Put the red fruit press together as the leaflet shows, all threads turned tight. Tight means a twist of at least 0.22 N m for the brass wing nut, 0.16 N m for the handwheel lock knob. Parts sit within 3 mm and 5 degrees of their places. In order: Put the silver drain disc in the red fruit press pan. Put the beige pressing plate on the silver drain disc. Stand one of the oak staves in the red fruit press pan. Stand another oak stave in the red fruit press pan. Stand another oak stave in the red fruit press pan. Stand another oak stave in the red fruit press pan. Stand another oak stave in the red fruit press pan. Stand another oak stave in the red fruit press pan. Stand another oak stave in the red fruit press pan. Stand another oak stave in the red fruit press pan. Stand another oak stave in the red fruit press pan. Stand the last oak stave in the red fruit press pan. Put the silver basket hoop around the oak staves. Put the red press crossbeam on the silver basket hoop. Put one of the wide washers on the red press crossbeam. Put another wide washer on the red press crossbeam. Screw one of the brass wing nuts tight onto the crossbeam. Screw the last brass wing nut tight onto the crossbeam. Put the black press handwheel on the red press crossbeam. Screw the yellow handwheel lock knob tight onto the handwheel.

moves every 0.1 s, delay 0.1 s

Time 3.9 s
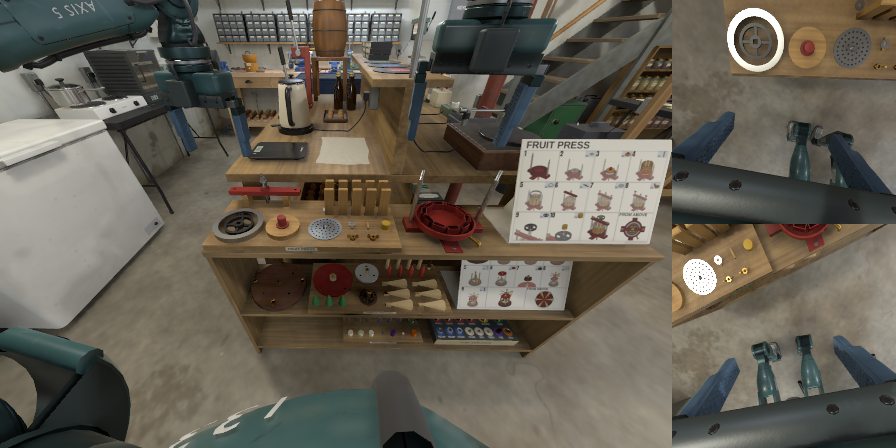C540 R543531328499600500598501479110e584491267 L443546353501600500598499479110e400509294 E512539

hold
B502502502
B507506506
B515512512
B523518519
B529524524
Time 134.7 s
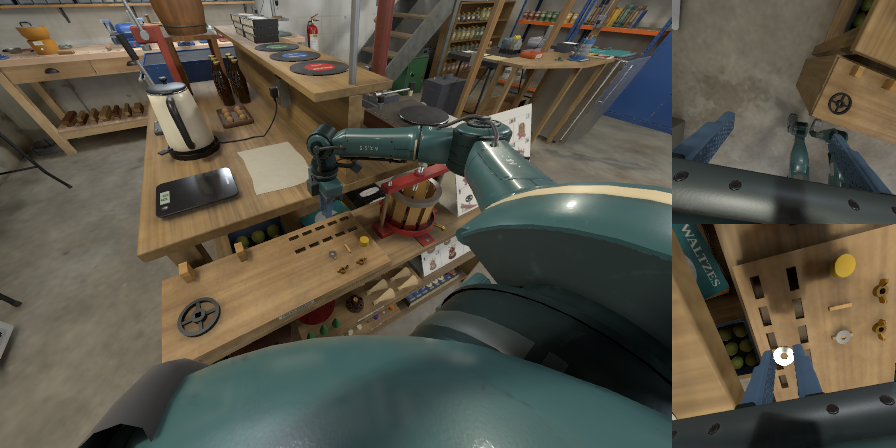C546 R495611373498600500548501412022e562548344 L367540275501600500581499558110e382503204 E465546

R551475528
R552475527
R552476526
R552478525
R553479524
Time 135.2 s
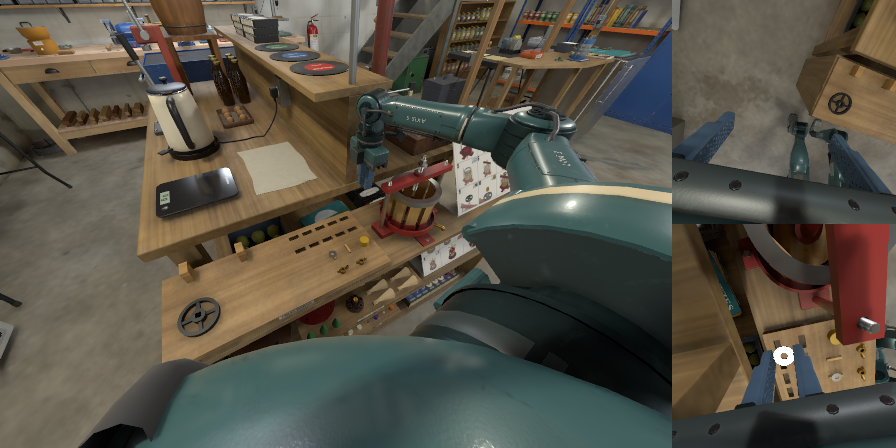C546 R523597388498600500548501413022e579542338 L367540275501600500581499558110e382503204 E465546

R554480522
R554481520
R555482518
R556485516
R556488513
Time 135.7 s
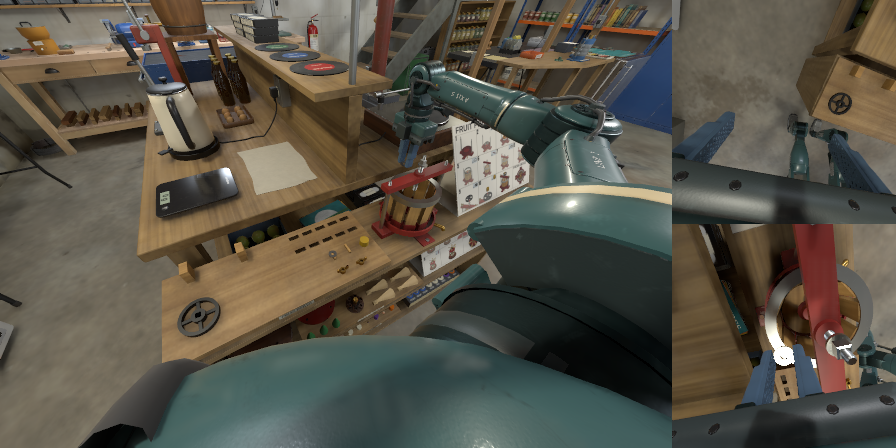C546 R553587400498600500548501413022e588539333 L367540275501600500581499558110e382503204 E465546

R555491508
R550495503
R541498499
R528502497
R517504496
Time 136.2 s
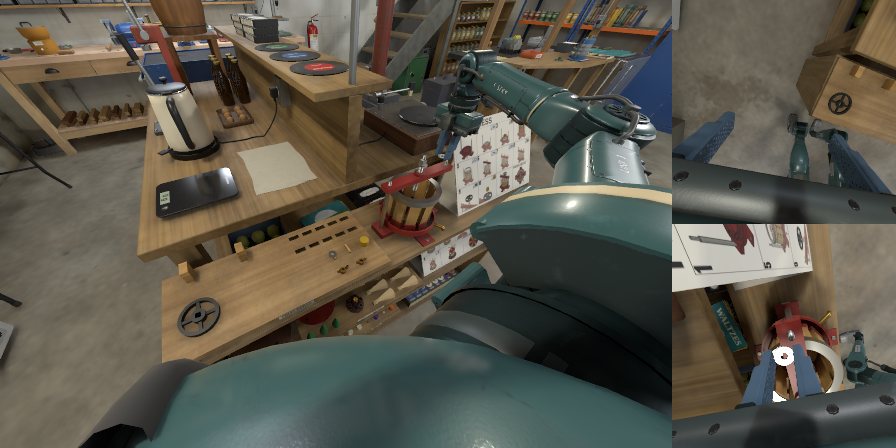C546 R579584402498600501548502413022e593537329 L367540275501600500581499558110e382503204 E465546

R507503498
hold
R500500500
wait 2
R500501500
R500503500
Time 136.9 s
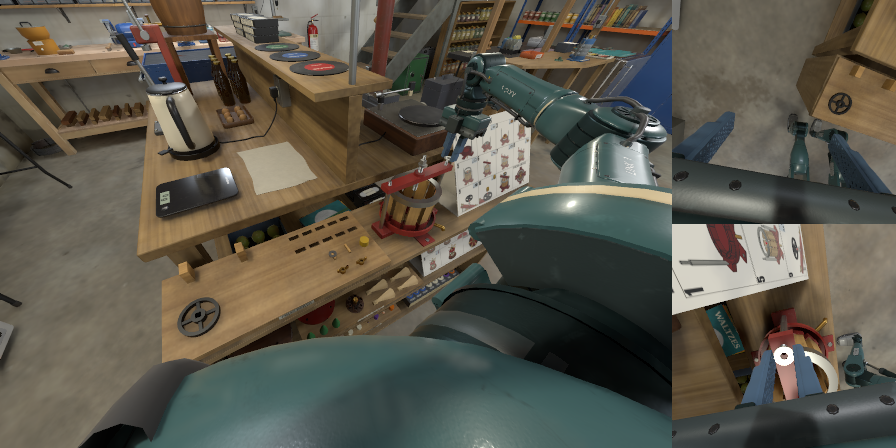C546 R582585402498600501548501413022e595538327 L367540275501600500581499558110e382503204 E465546

R500504500
R500504500
R499504500
R499505500
R500505500
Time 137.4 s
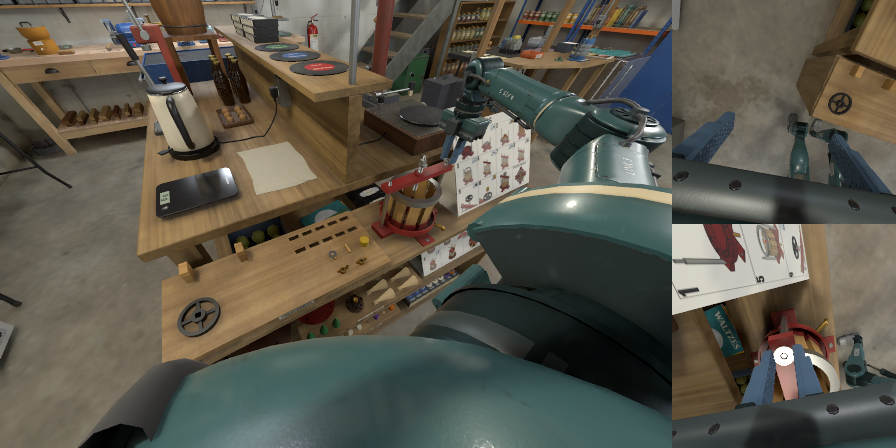C546 R582586402498600501548501413022e595538327 L367540275501600500581499558110e382503204 E465546

R500504500
R500504500
R500504500
R500504500
R500503500
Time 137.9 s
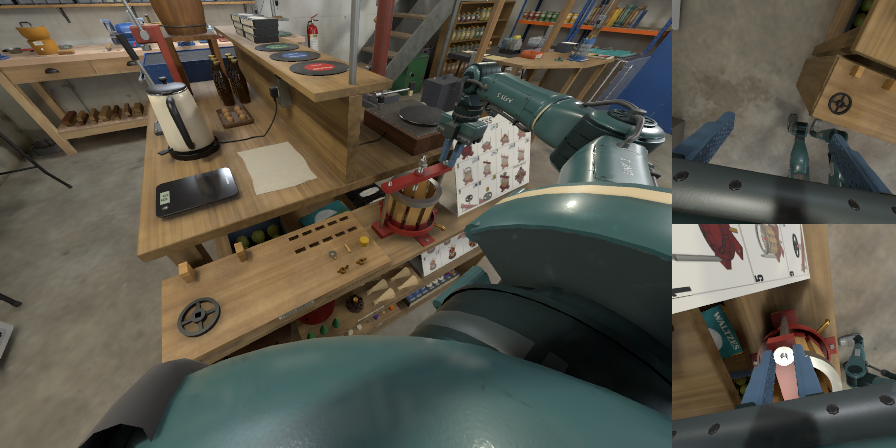C546 R582589402498600501548501413022e595538327 L367540275501600500581499558110e382503204 E465546

hold
hold
hold
R500500500500500500514
hold
hold
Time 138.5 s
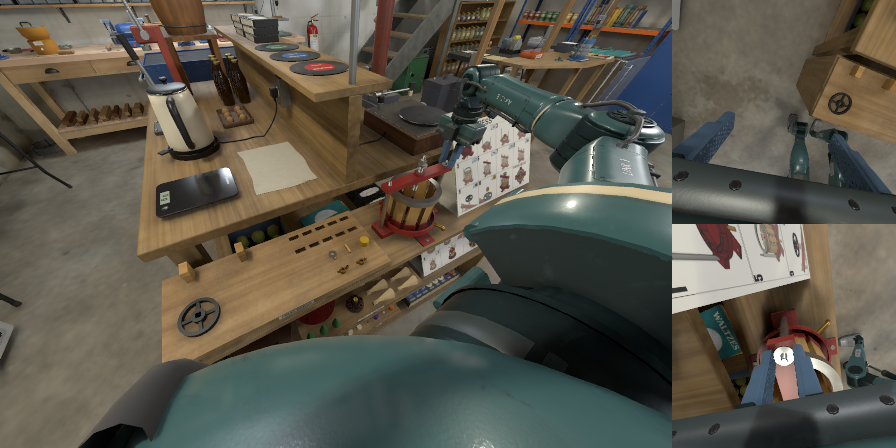C546 R582590402498600501548501413022e595539327 L367540275501600500581499558110e382503204 E465546

hold
hold
hold
R499493497500501500500
R496482492500503500500
R491478482500508500500
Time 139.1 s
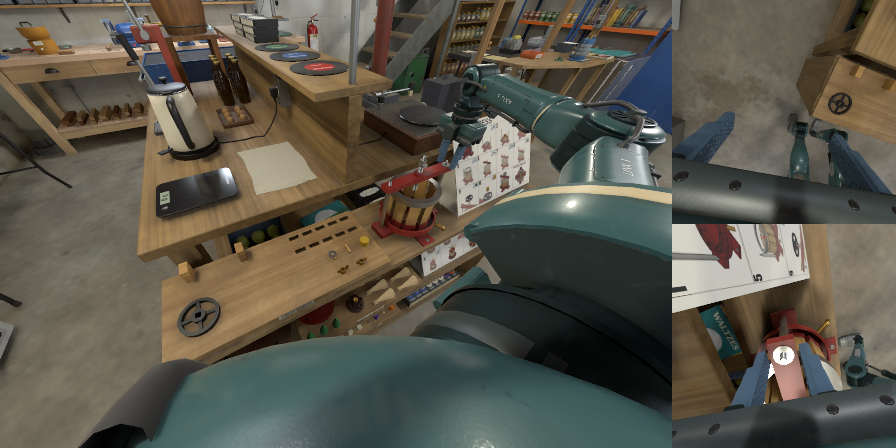C546 R582589401498600501548501412036e596538327 L367540275501600500581499558110e382503204 E465546

R484484471500512500500
R477494462500517500500
R470503454500521500500
R464512451499523501500
R459518452499523501500e513501484
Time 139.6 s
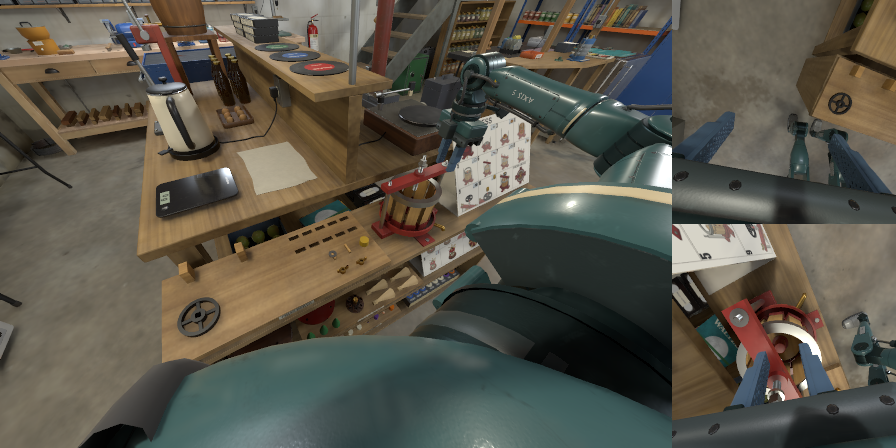C546 R572583384499600501524502403036e606537317 L367540275501600500581499558110e382503204 E465546

R455523455499524500500e506502492
R452526459499524500500e499502501
R448528464499524501500
R445529468499524501500
R443529473500523501500e478506529
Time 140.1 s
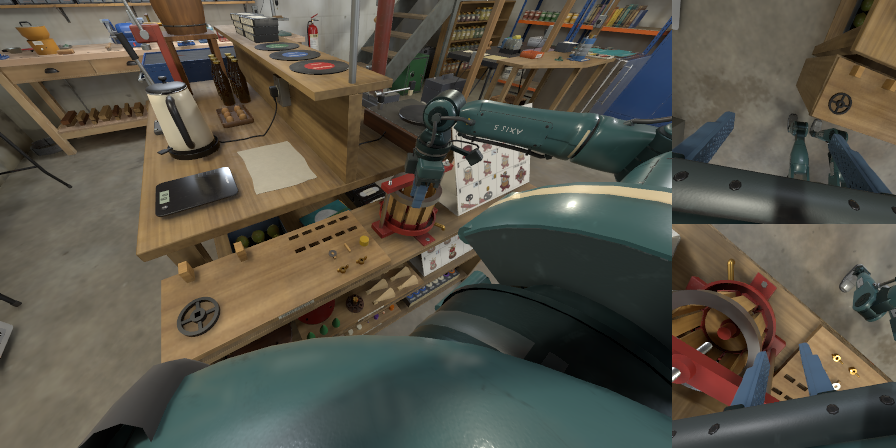C546 R548592358499600501479501402036e607535311 L367537274501600500582499557110e381500203 E465546

R441528478500523501500e469506535
R440527483500524500500e460509538
R439527487500524500500e452511538
R443528491500522501500e450514532
R451526496500520501500
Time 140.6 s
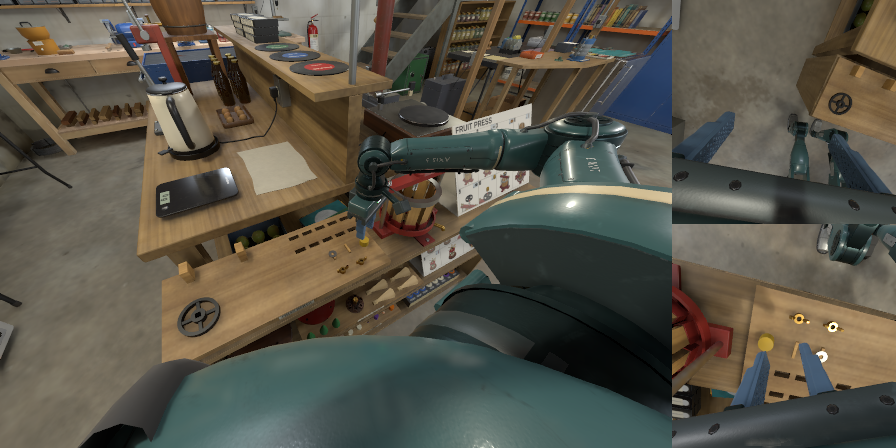C546 R515610349500600500440500420036e588542333 L367540275501600500581499558110e382503204 E465546

R463523498500515501500
R476519500500510501500
R488513500500505500500
R495506500500502500500
hold
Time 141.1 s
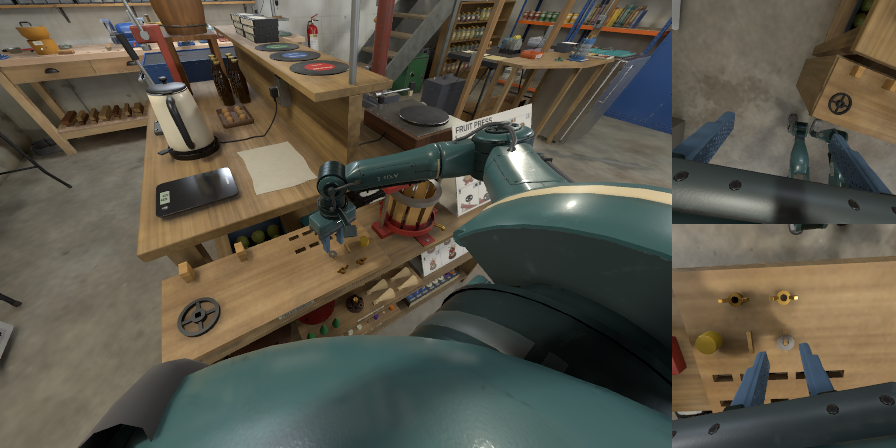C546 R497622348499600500422499437036e570549341 L367540275501600500581499558110e382502204 E465546

hold
hold
R501509500
R501518500
R500521500
R500517500
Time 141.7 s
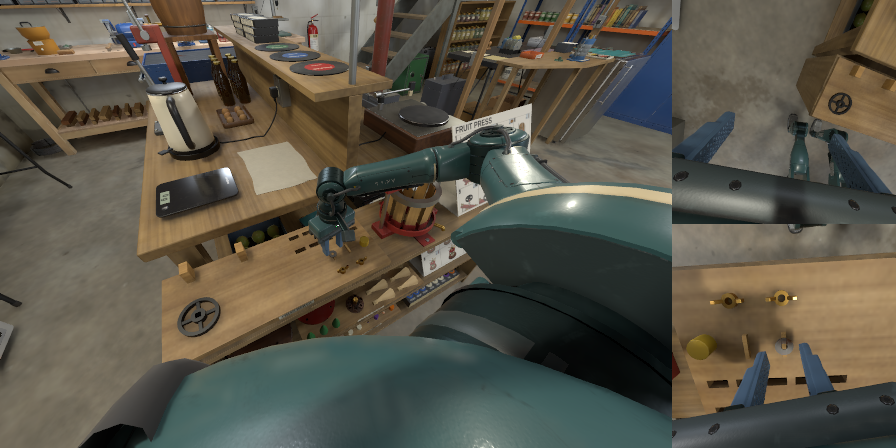C546 R497626348499600500422499437036e570550341 L367540275501600500581499558110e382503204 E465546

R500510500
R500503500500500500464
hold
hold
R500500500
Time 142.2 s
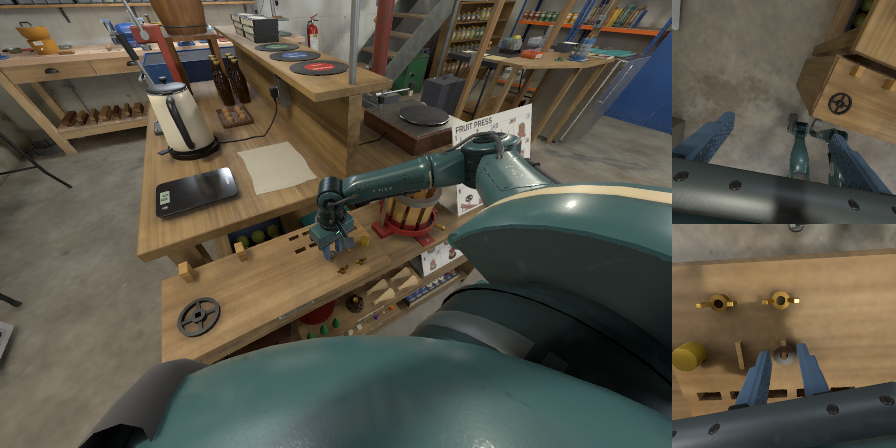C546 R497631348499600500422499437026e569552341 L367540275501600500581499558110e382503204 E465546

hold
hold
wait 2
R503487502
R508472506
R516459512
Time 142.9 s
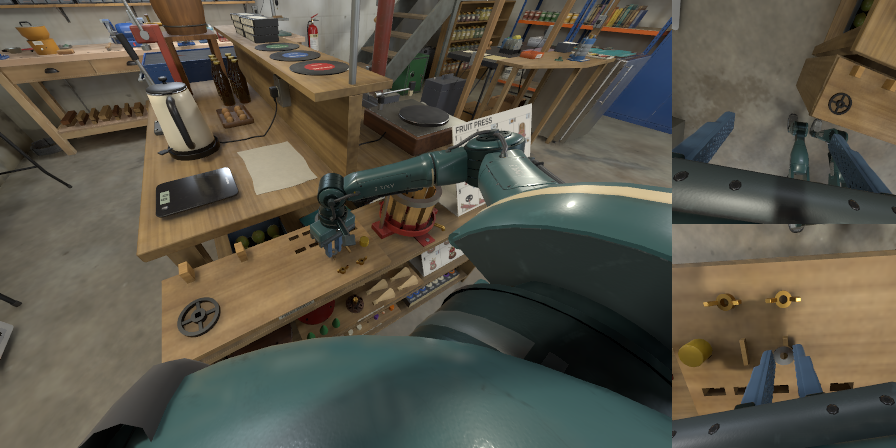C546 R498627349499600500422499437022e570551341 L367540275501600500581499558110e382503204 E465546

R523454516
R530450521
R535449524
R536449526
R536451526
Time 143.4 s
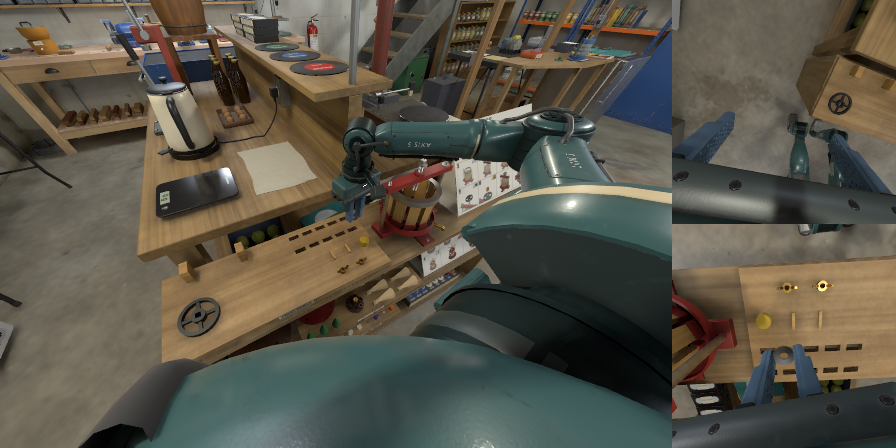C546 R513600359499600500422499437022e584542336 L367540275501600500581499558110e382503204 E465546

R537457526
R536466525
R532479522
R526492519
R518502514
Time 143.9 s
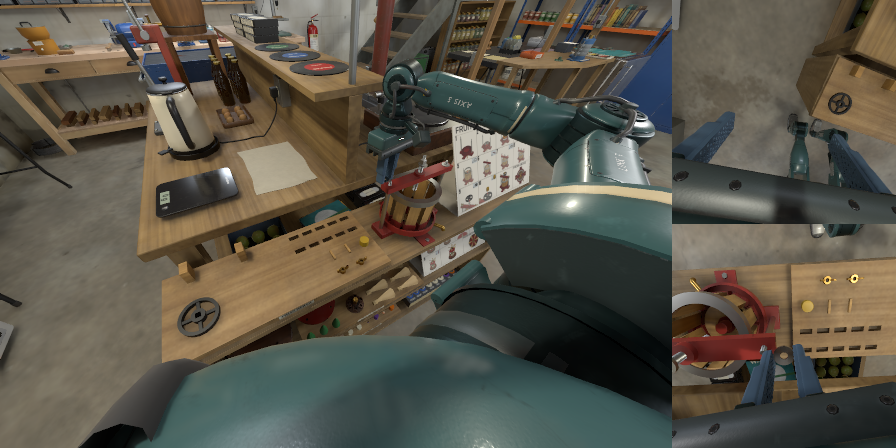C546 R532582373499600500422499437022e593537329 L367540275501600500581499558110e382503204 E465546

R511508508
R505507503
hold
hold
hold
hold
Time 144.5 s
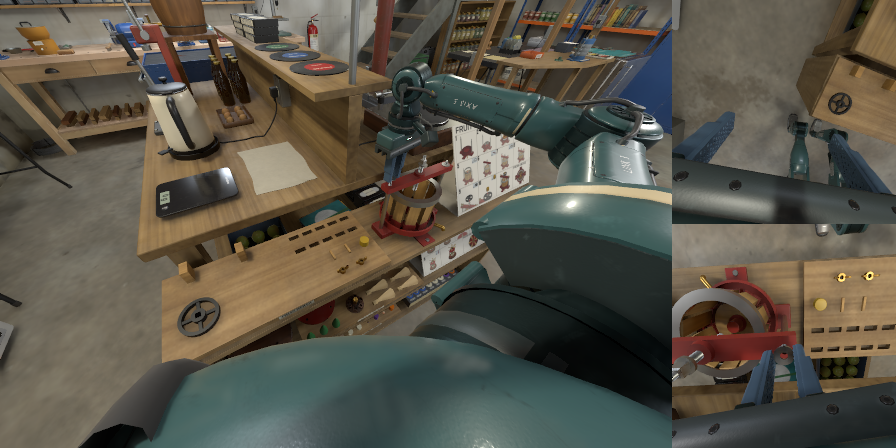C546 R536584376499600500422499437022e595537328 L367540275501600500581499558110e382503204 E465546

hold
R499500500
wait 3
R500501500
R500502500
R500503500
R500504500
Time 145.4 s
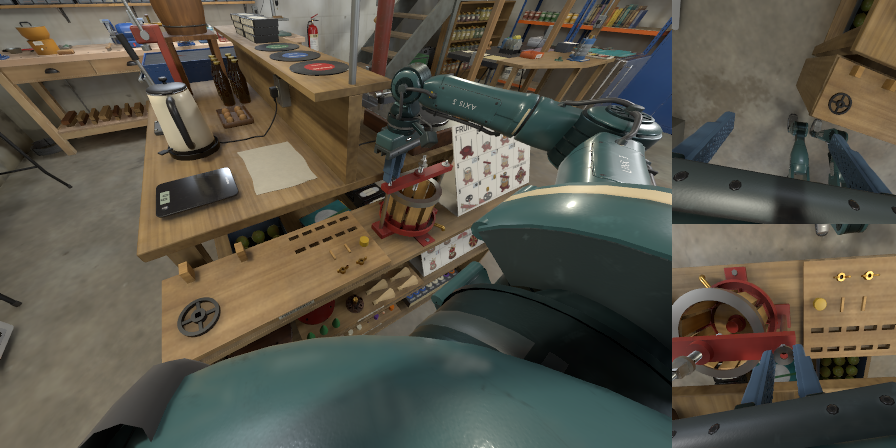C546 R536585376499600500422499437022e594537328 L367540275501600500581499558110e382503204 E465546

R500505500
R500505500
R500504500
R500504500
R500505500
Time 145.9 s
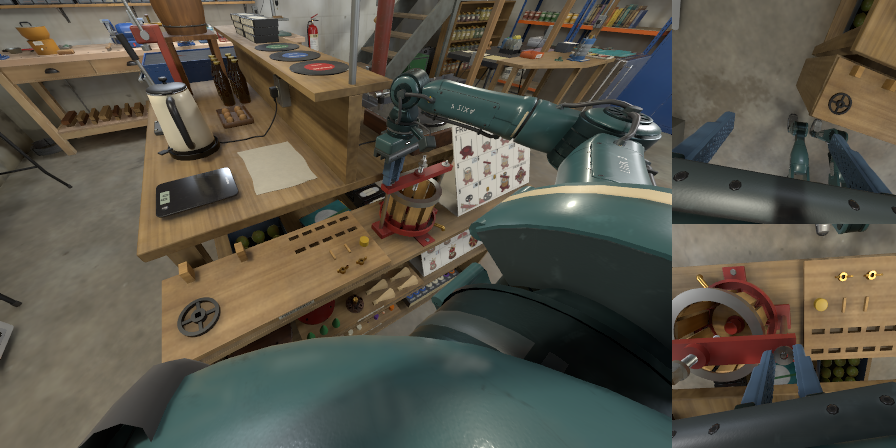C546 R536587376499600500422499437022e594538328 L367540275501600500581499558110e382503204 E465546

R500505500
R500504500
R500503500
hold
hold
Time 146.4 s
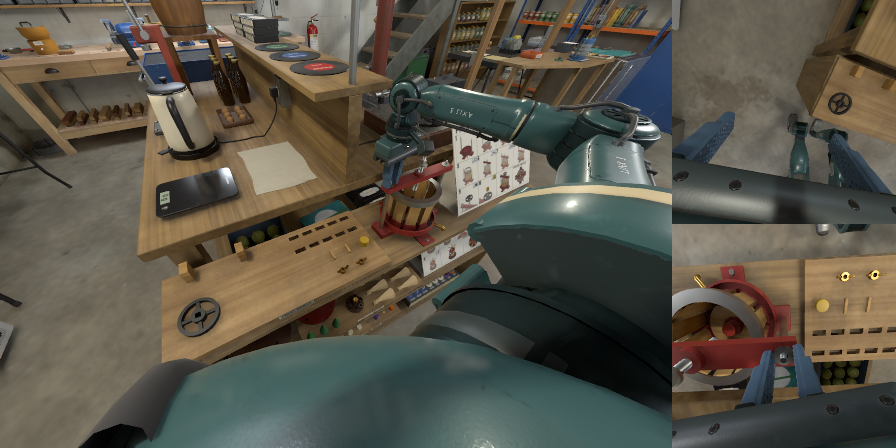C546 R536589376499600500422499437022e595538328 L367540275501600500581499558110e382503204 E465546

hold
R500500500500500500514
hold
hold
hold
R498493498500498500500
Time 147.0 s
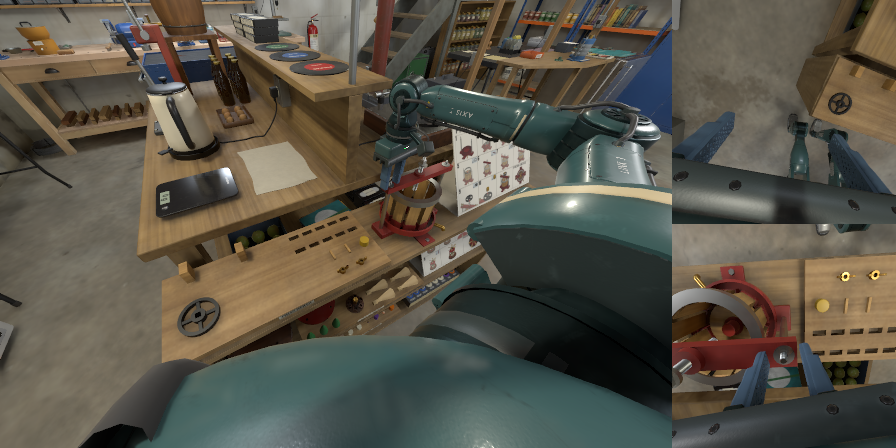C546 R536590376499600500422499437036e595538328 L367540275501600500581499558110e382503204 E465546

R496482494500494500500
R490479488500488500494
R484487480500480500500e499494501 Le500500501
R478500472500473500500
R474514466500467500500
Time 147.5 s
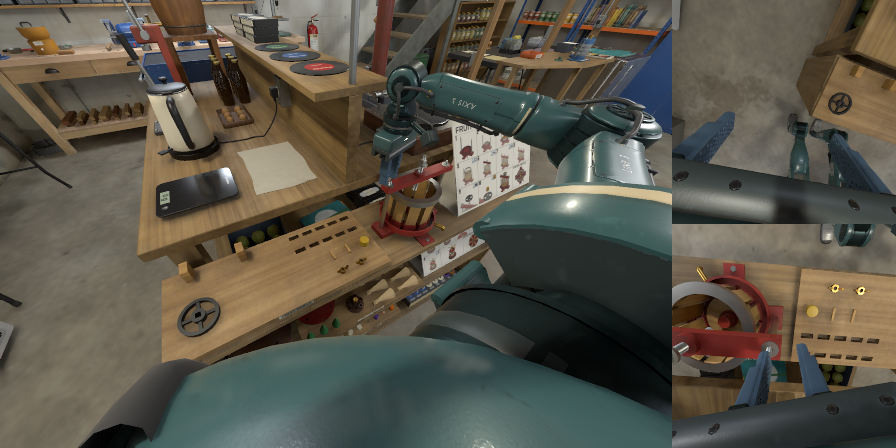C546 R532583370499600500435500424030e594537328 L367540275501600500581499558110e382503204 E465546

R471527463500463500500
R470535462499462500500
R470541461499462500500
R470545462500463501500
R472545465500466501500
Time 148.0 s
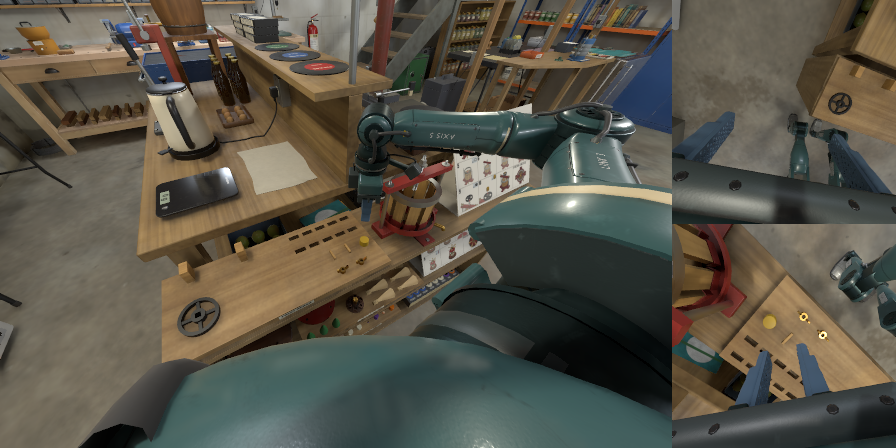C546 R516598350500600500498500400030e589540332 L367540275501600500581499558110e382502204 E465546

R476543469500470500500
R482538476500477500500e478511511
R489530485500485501500
R494519493500493501500
R498509497
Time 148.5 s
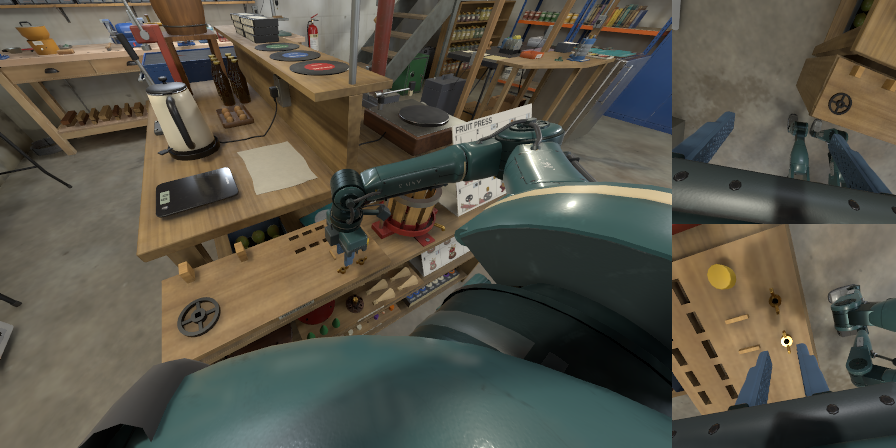C546 R505619336499600501546501411030e578546338 L367540275501600500581499558110e382502204 E465546

R500502500500500500500
hold
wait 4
R500499501
hold
hold
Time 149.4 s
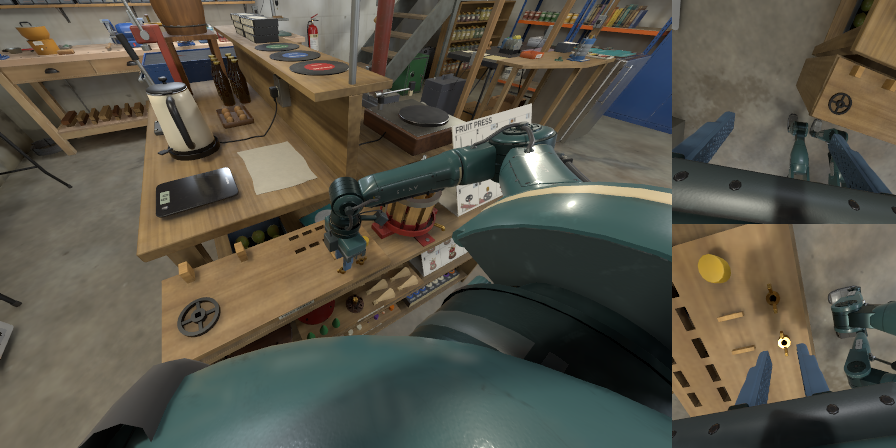C546 R504622335499600500548501412030e577547338 L367540275501600500581499558110e382502204 E465546

hold
R500511500
R500521499
R500524499
R500520500
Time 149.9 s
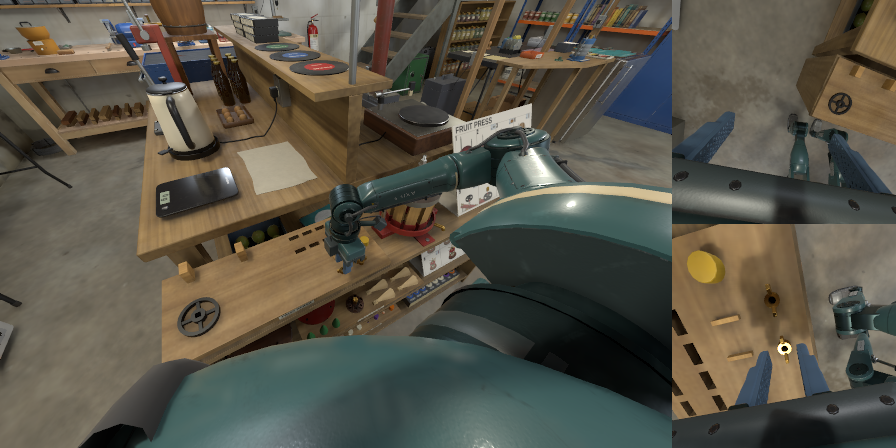C546 R504627335499600500547501412030e577549338 L367540275501600500581499558110e382503204 E465546

R500512500
R500504500500500500470
hold
hold
hold
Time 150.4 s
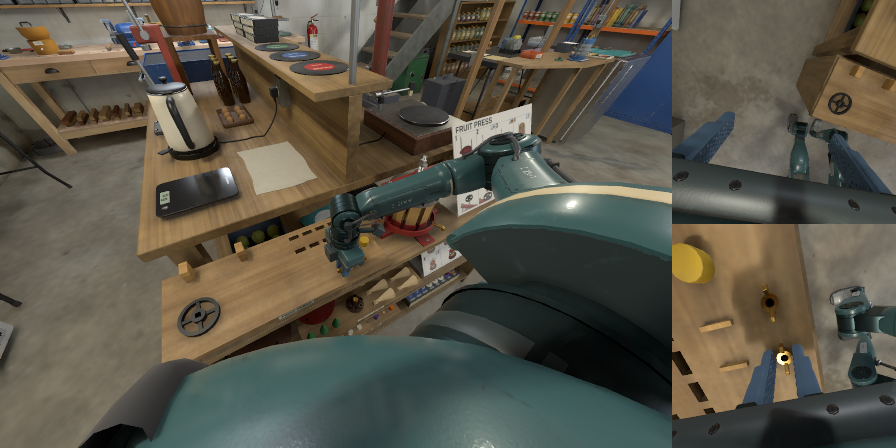C546 R504632335499600500547501412017e575552339 L367540275501600500581499558110e382502204 E465546

hold
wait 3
R506490502500498500500
R513480504500496500500
R524473509500493500500
R535470514500489500500
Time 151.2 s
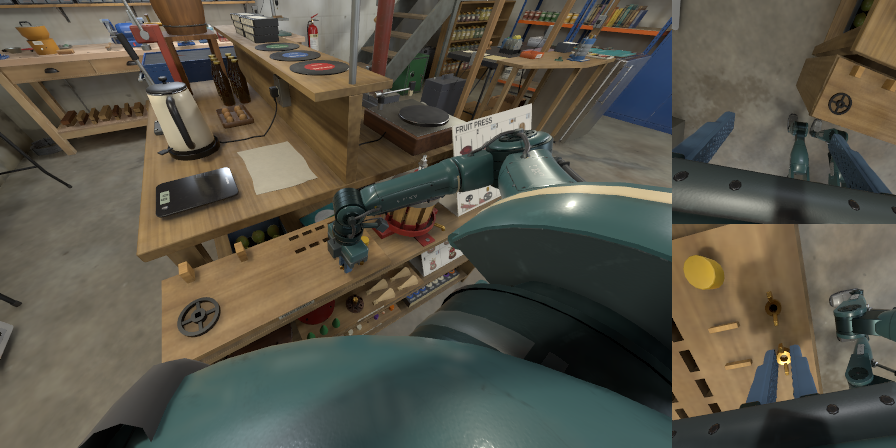C546 R507627336499600500550501413016e579549337 L367540275501600500581499558110e382502204 E465546

R546469520499486500500
R552469525500484500500
R553470529500483499500
R552470532500483499500
R551470535500483499500
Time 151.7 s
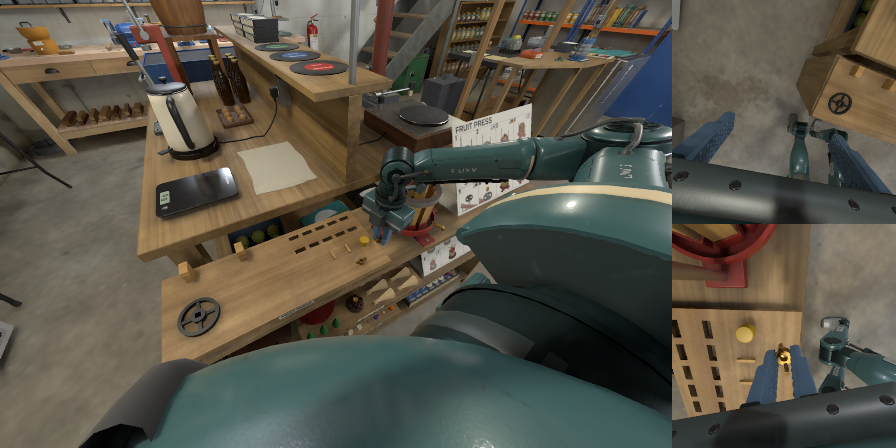C546 R531611348498600500571501430016e601540322 L367540275501600500581499558110e382503204 E465546

R550470536500483499500
R547470539500483499500
R545471542500482500500
R542472544500482500500
R540474546501482499500
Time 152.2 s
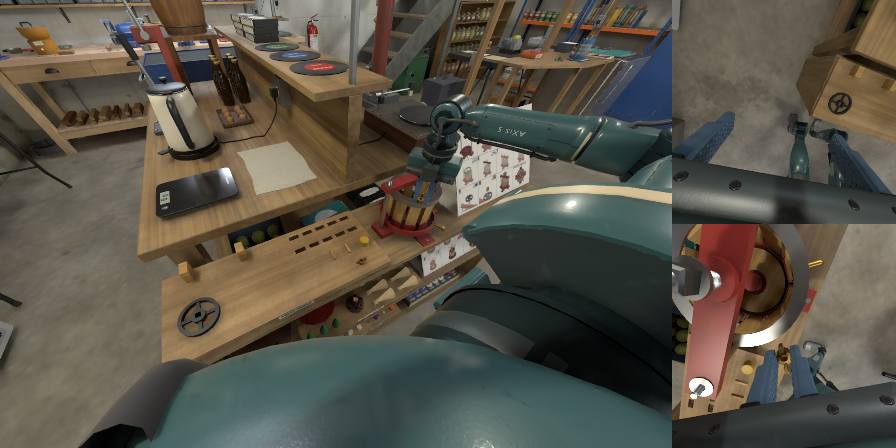C546 R558594369498600500589502455016e609537312 L367540275501600500581499558110e382503204 E465546

R538479548501483499500
R535485548501483499500
R529491544501485499500
R522496538501487499500e477498524 Le500500500
R514499528501491499500
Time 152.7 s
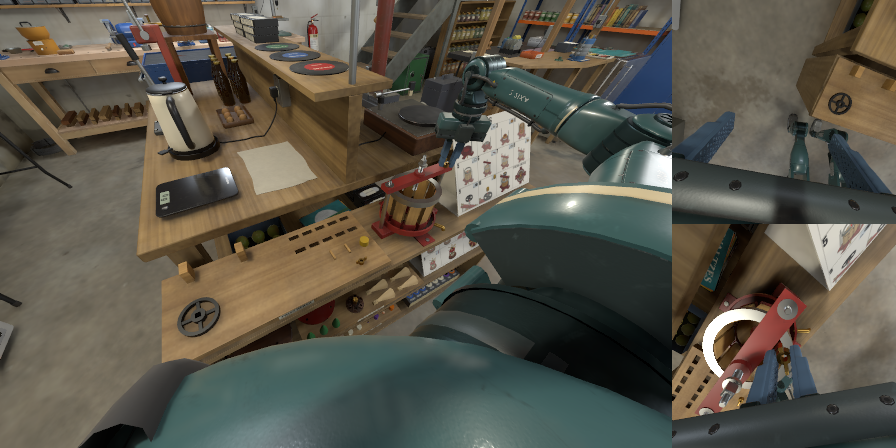C546 R578584393497600500599503485016e601537322 L367540275501600500581499558110e382502204 E465546

R508500517501495499500
R503501508500497499500
hold
hold
R500501500
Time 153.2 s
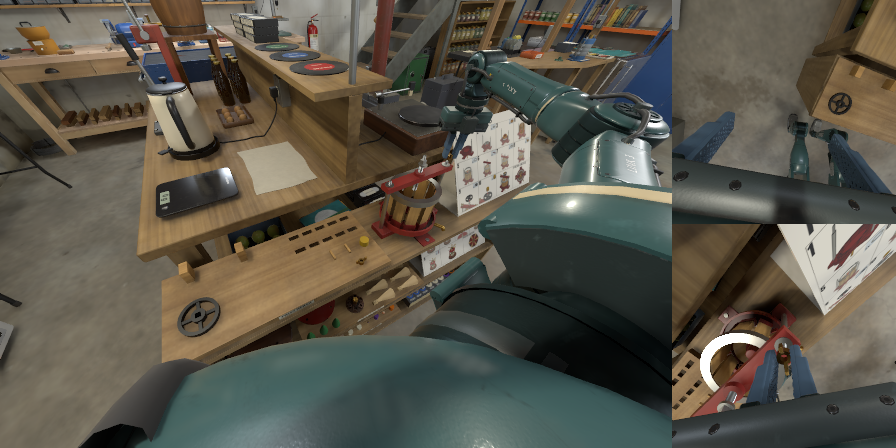C546 R582583402498600500600502494016e595536328 L367540275501600500581499558110e382503204 E465546

hold
R500501500501497500500
R500502500501494500500
R500504500500495500500
R500505500
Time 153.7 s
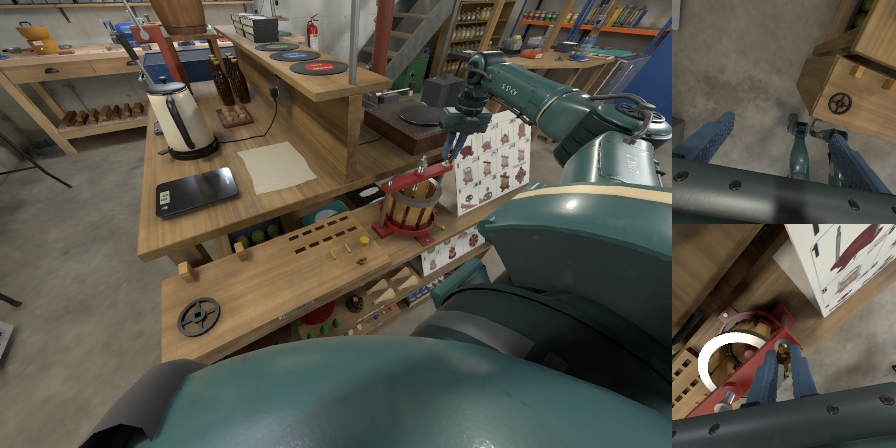C546 R582584402498600501600502499016e596537327 L367540275501600500581499558110e382502204 E465546

R500505500
R500505500
R500505500
R500505500500504500500
R500503500500525500500
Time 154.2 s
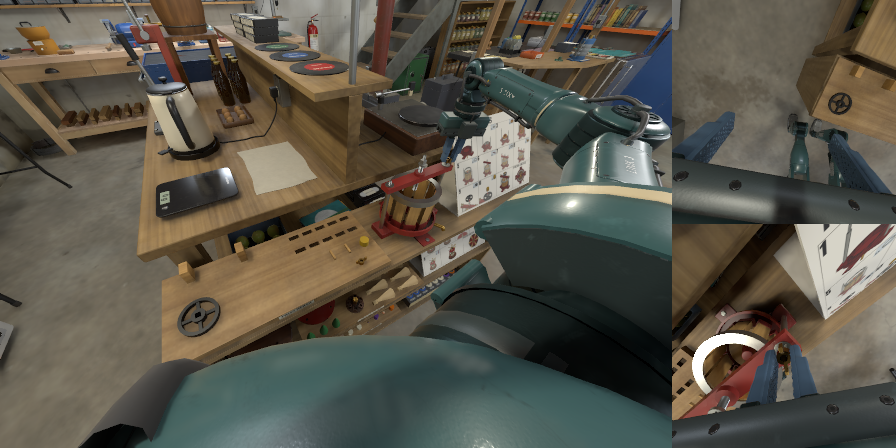C546 R582587402498600501600502501016e596537327 L367540275501600500581499558110e382503204 E465546

R500501500500548500500
R500501500500558500500
R500501500500559500500
R500501500500559500500
R500501500500560500500
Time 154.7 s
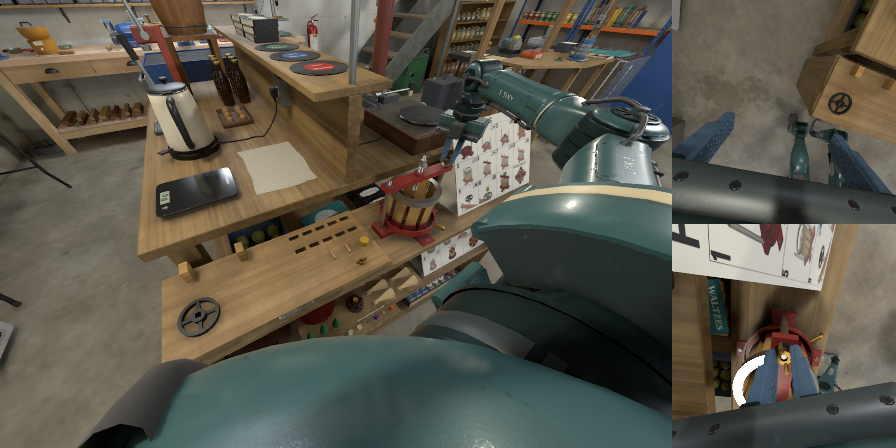C546 R582587402498600501569502428016e596538327 L367540275501600500581499558110e382503204 E465546

R500501500500560500500
R500501500500560500500
R500501500500559500500
R500501500500559500500e500498501
R500501500500560501500
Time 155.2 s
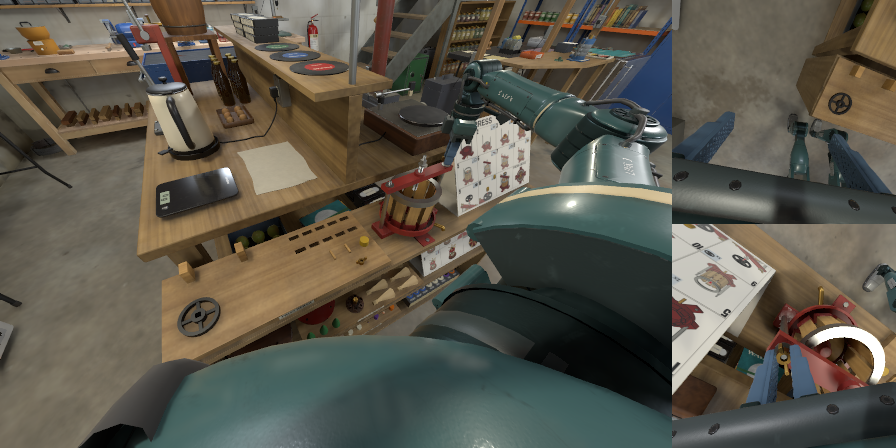C546 R582587402499600501465500406016e596538327 L367540275501600500581499558110e382503204 E465546

R500501500500560501500
R500501500500560500500
R500501500500560500500
R500501500500559500500
R500501500499559500500
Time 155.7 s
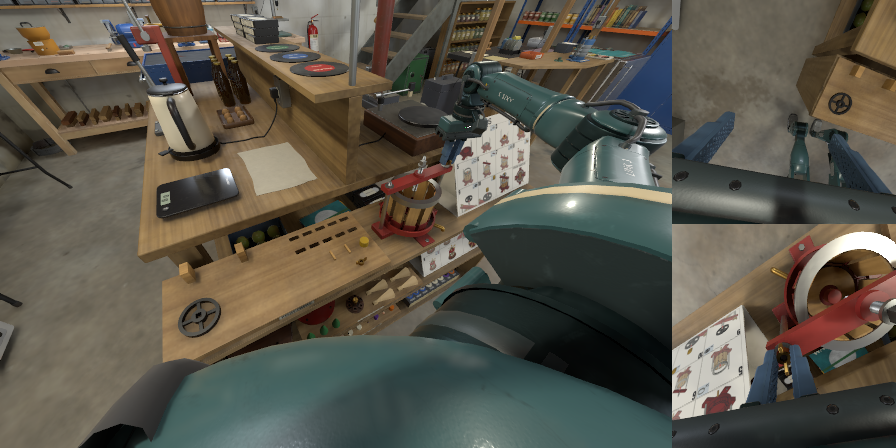C546 R582588402498600501400499492016e596538327 L367540275501600500581499558110e382503204 E465546

R500501500500560501500
R500501500500560500500
R500501500500560500500e500497500 Le501500500
R500501500500560500500
R500501500500559500500
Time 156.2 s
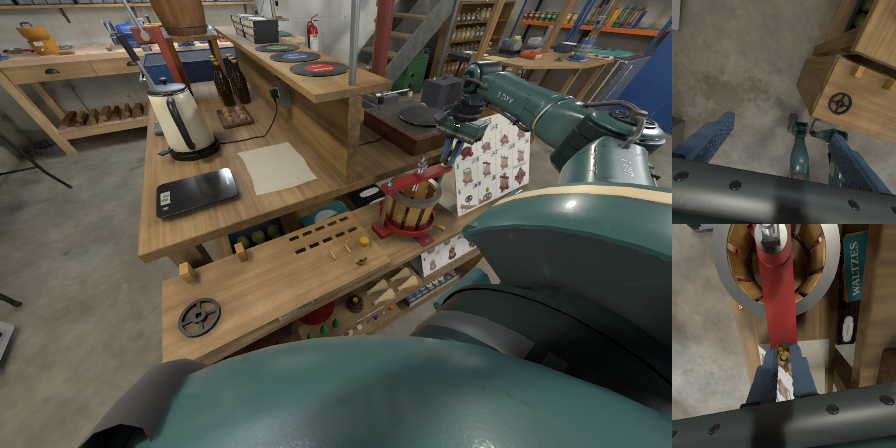C546 R582588402499600501449498586016e596538327 L367540275501600500581499558110e382503204 E465546

R500501500500559500500
R500501500500560501500
R500501500500560501500
R500501500500560500500
R500501500500555500500
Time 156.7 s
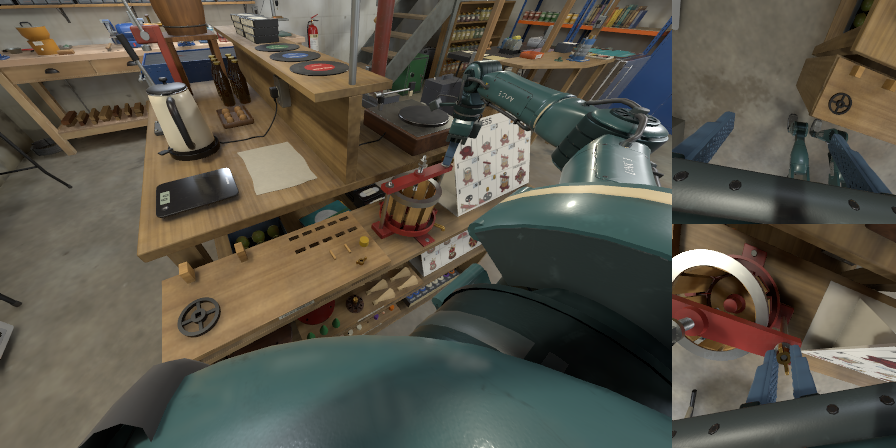C546 R582588402498600501555500583016e596538327 L367540275501600500581499558110e382502204 E465546

R500501500500534500500
R500501500500513500500
hold
hold
R500500500500475500526
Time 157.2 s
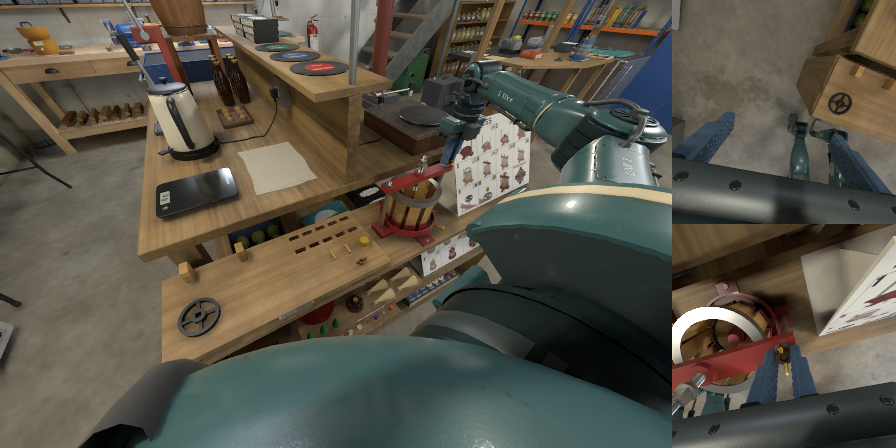C546 R582588402499600501590501543016e596538327 L367540275501600500581499558110e382502204 E465546

R500500500500450500500
R500500500500441500500
R500500500500440500500
R500500500500440500500e499496500 Le500501500
R500500500500440500500
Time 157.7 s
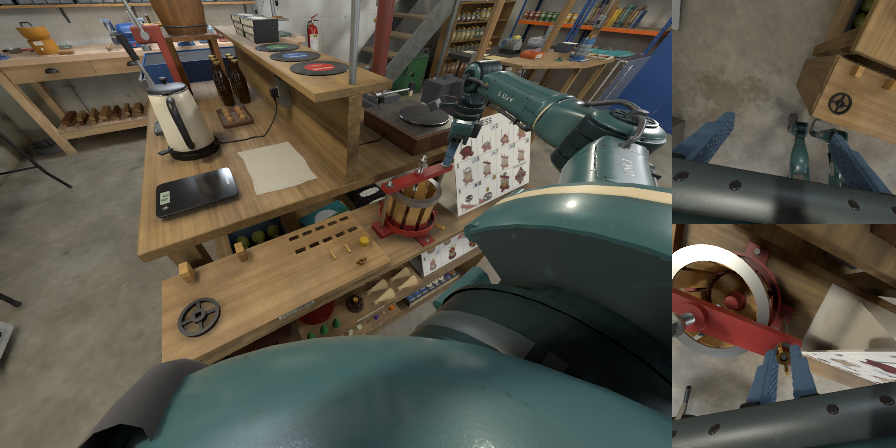C546 R582588402498600501531500595016e596538327 L367540275501600500581499558110e382502204 E465546

R501500500500440500500
R500500500500441500500
R500500501500441500500
R500500500500440500500
R500500500500440500500
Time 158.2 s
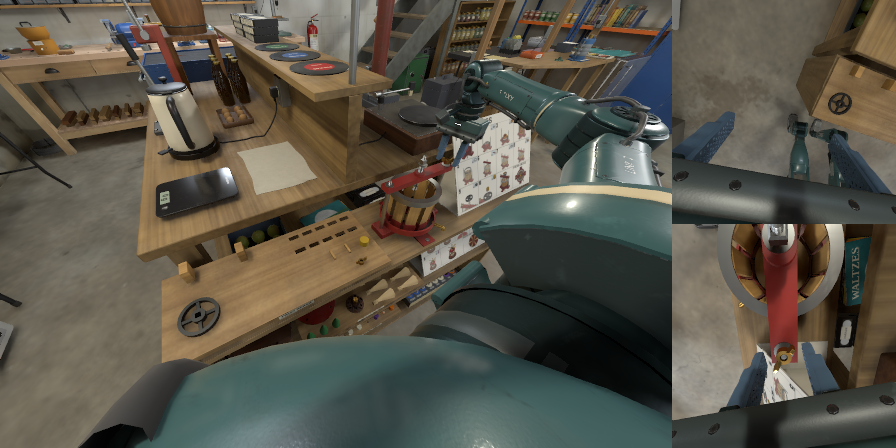C546 R582587402498600501428498569042e595537327 L367540275501600500581499558110e382502204 E465546

R500500500500440500500
R500500500501441500500
R500500500501441500500
R500500500500440500500
R500500500500440500500
